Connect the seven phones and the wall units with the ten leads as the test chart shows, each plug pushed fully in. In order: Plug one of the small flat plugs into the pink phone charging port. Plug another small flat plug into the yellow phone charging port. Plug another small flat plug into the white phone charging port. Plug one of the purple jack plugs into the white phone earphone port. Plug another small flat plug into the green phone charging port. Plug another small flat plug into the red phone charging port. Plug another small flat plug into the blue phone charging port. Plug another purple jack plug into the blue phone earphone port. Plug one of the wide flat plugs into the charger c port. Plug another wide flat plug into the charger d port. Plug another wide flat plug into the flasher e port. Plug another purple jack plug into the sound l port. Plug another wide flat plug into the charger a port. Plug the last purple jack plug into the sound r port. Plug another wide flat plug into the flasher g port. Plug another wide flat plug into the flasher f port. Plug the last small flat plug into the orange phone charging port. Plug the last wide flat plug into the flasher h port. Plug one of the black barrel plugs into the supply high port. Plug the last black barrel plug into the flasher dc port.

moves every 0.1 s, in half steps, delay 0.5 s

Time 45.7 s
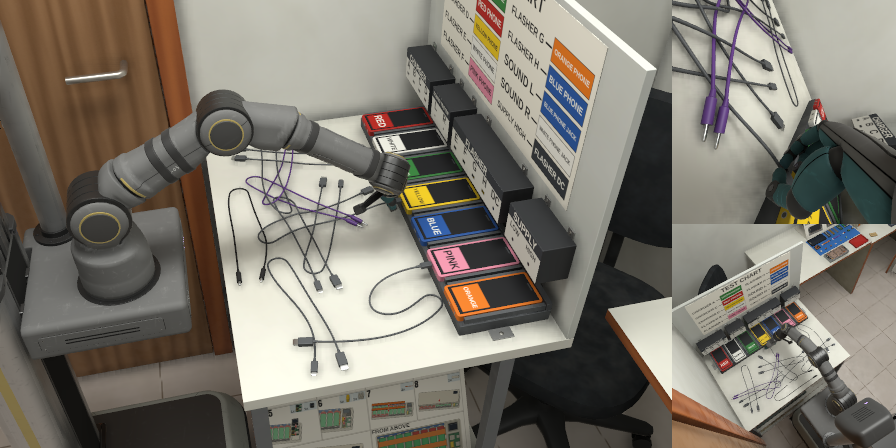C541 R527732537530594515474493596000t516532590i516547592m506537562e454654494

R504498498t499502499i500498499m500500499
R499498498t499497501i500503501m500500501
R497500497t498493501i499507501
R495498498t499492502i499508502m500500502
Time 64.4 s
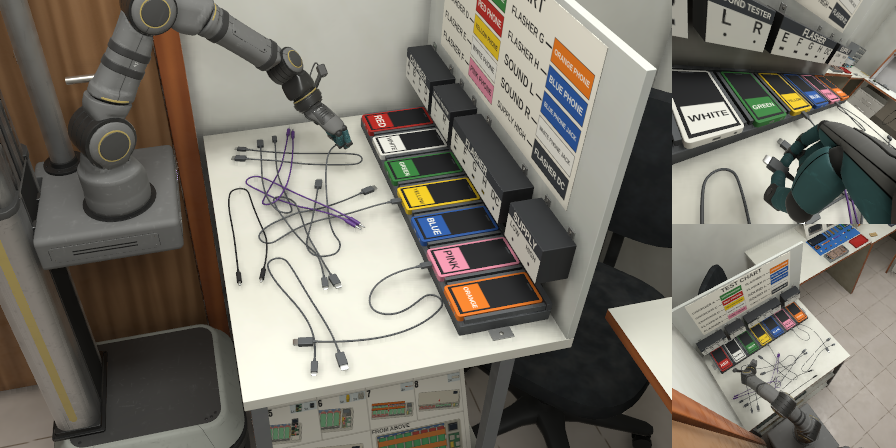C541 R501722576523595520558503419001t516529590i516547591m505538552e415632559

R532524508
hold
R506502499t501513493i502488493
Rt501509496i501492496
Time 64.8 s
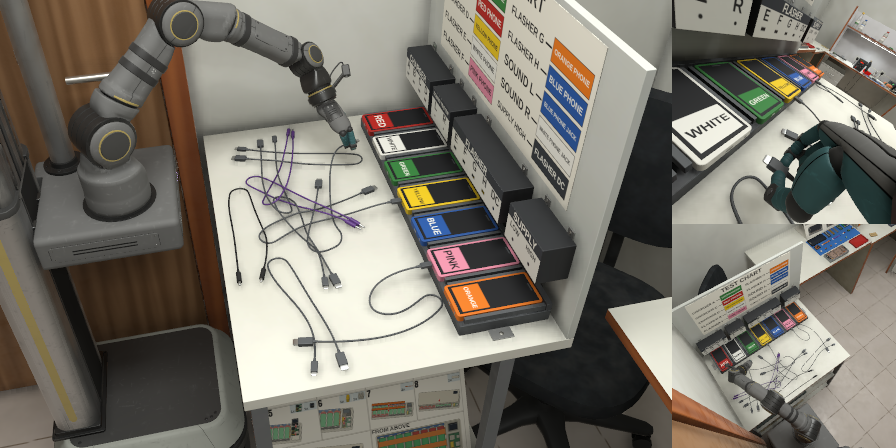C541 R507727583527595512529503404001t516529590i516547591m505538552e425644568

Rt501506497i501495497
hold
Ri501494497
hold
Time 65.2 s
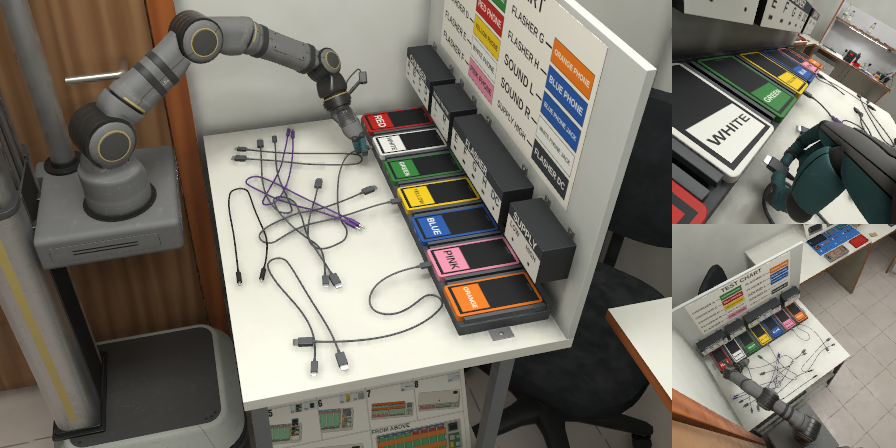C541 R514733585528595510523503403001t516529590i516547591m505538552e430653571

hold
hold
R505498502497504508500
R508498503494506516500
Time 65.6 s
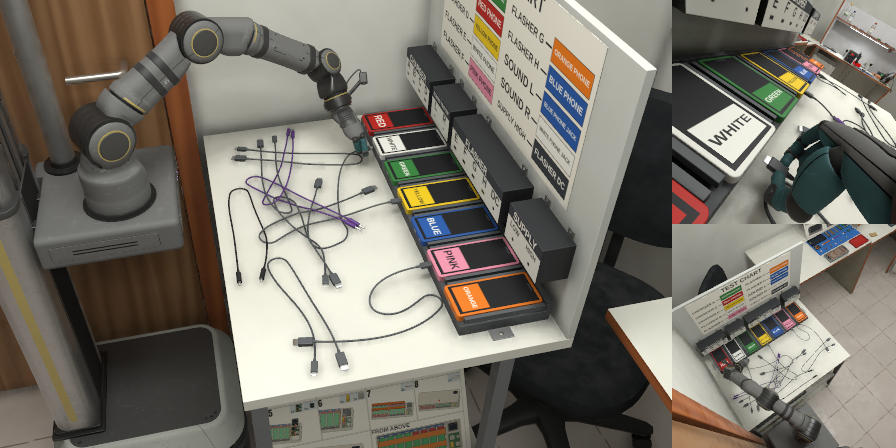C541 R514733585528595510523503403002t516529590i516548591m505538552e430653571

R511498504496506515500
R510500502
R509498501499502503500
R508500499
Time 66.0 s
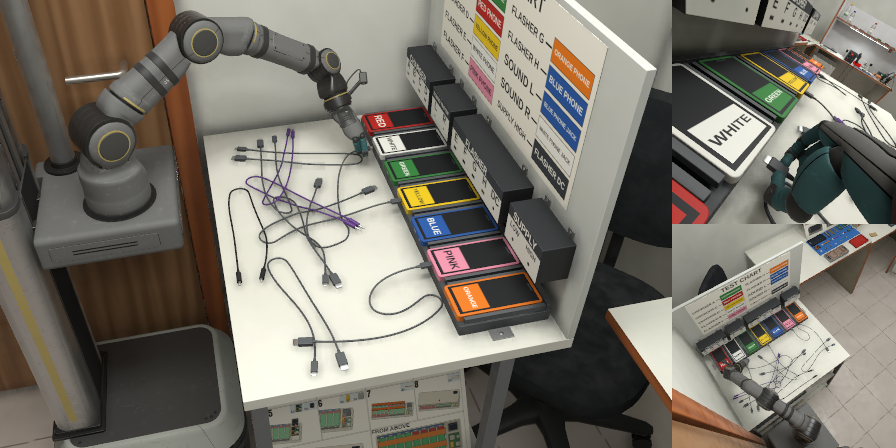C541 R514733585528595510523503403002t516529590i515548591m505538552e430653571

R506498499492500497500
R506500499485500496500t501507497i501493496
R505500502481500495500t502509496i502491495
R504500500483500496500t502510495i502490494
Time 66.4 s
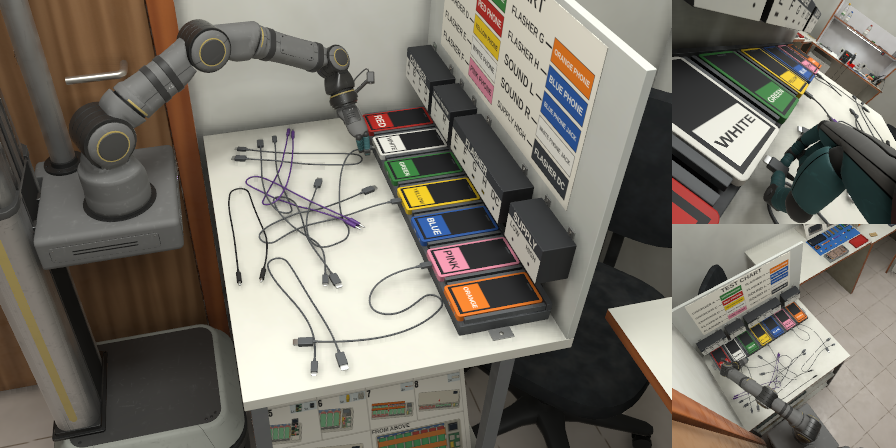C541 R515733586521597507520502402002t516529590i515548591m505538552e434659571

R504500500495500498500t502512494i502488493
R504500500510500502500t502513493i502487492
R504500498524500505500t503515492i503486491
R504498498529500507500i501485491e510468463
